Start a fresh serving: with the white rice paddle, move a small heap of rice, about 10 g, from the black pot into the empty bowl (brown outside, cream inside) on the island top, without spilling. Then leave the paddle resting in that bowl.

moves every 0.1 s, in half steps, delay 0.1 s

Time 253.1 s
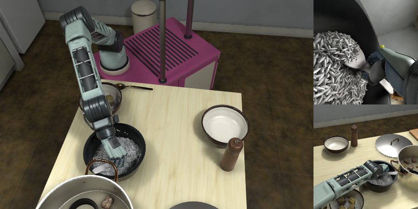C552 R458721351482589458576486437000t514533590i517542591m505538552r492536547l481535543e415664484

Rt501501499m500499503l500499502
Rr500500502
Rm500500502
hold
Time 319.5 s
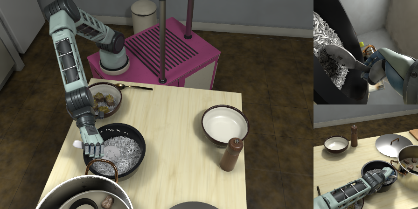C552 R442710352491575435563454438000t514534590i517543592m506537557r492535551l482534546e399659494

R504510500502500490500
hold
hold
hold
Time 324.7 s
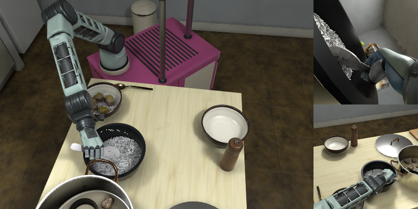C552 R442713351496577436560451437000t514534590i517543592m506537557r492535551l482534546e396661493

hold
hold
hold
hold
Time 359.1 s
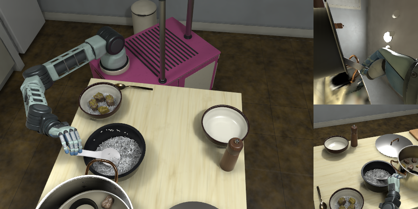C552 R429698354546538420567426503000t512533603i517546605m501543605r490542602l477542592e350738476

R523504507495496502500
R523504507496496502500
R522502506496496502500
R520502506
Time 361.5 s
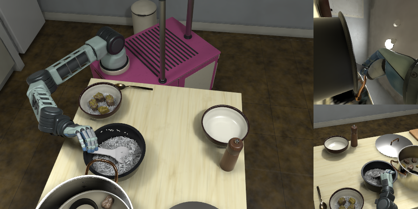C552 R442700357551534421569429513000t512533603i517546605m502544605r490542602l477542592e353742473

Rm501490495
Rm500491495
Rt499531483m499492496
hold
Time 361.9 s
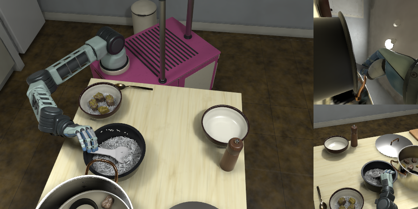C552 R442700357551534421569429513000t512533603i517546605m506544605r490542602l477542592e353742473

hold
Rm501490494
hold
hold
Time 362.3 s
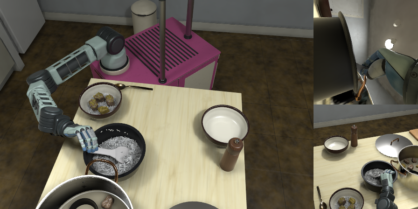C552 R442700357551534421569429513000t512533604i517546605m504544605r490542602l477542592e353742473

Rt500531482m498493496
hold
hold
Rm499491495
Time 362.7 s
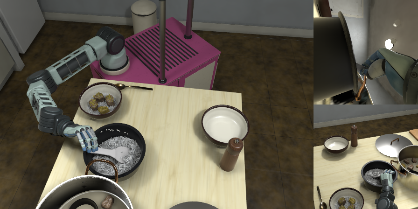C552 R442700357551534421569429513000t513533604i517546605m505544605r490542602l477542592e353742473

hold
Rm500490495
Rm502489494
hold
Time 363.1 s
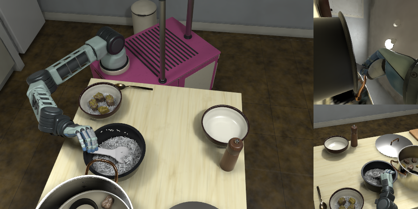C552 R442700357551534421569429513000t512533604i517546605m502544605r490542602l477542592e353742473

hold
Rm498492496
hold
hold
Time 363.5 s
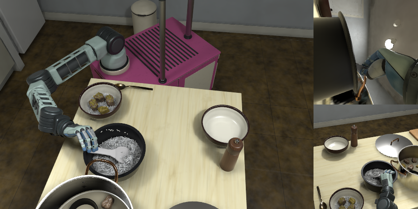C552 R442700357551534421569429513000t513533604i517545605m506544605r490542602l477542592e353742473

Rm501490494
hold
hold
Rm498492496
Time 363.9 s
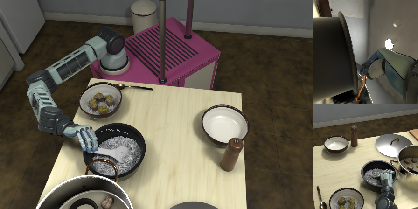C552 R442700357551534421569429513000t513533604i517545605m506544605r490542602l477542592e353742473

hold
hold
Rt500531483m499491495
hold
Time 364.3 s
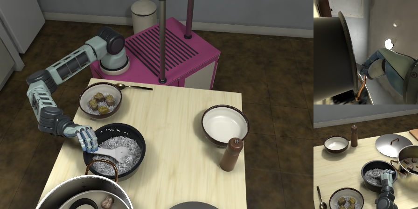C552 R442700357551534421569429513000t513533604i517546605m504544606r490542602l477542592e353742473

hold
hold
R502498504501498497500m501490494
R500500504501498493500
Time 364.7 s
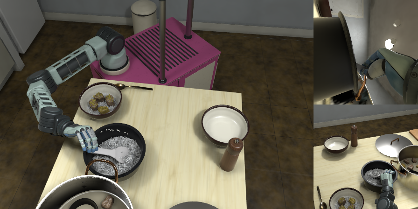C552 R442700357551534421569429513000t513533604i517546605m503544605r490542602l477542592e353742473

R500500504501498488500
R500500504503496486500m498492496
R499496503502496484500
R498494501502496484500
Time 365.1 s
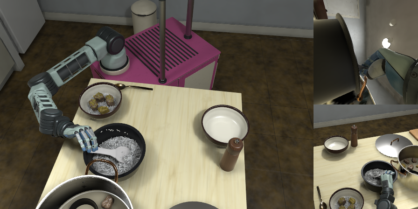C552 R442701358554532422564424513000t513532604i517545605m507544605r490542602l477542592e354747472

R497492499502496484500t502531482i499479488m499490495r501493496
R495490498502496484500
R490490498504498483500
R488490499504498483500t502531483m502489494
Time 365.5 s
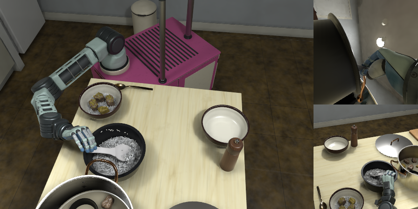C552 R441699357561526425553416514000t512533604i517545605m503544606r489543602l477542592e356753470

R488492499504498483500
R490492498502498484500
R490492498503498486500m497491495
R493492499501498488500
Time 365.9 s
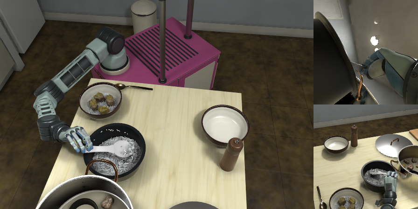C552 R438698356564520426542410512000t513532604i518545605m508544606r489543602l477542592e358759469

hold
hold
Rt502531483m499490494
R501496502
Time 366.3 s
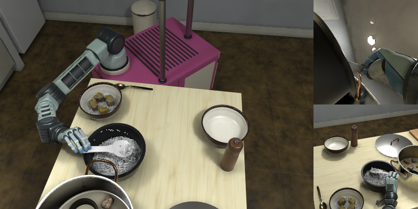C552 R437697356566518427537408511000t513533604i518545605m505544606r489543602l477542592e359762469

hold
hold
hold
hold
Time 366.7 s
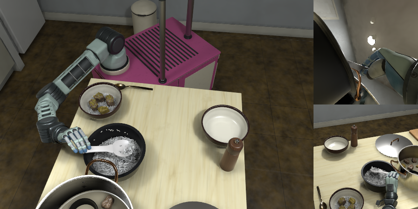C552 R437697356566518427537408511000t512533604i518545605m501544605r489543602l477542592e359761469

hold
hold
Rm503490494
hold
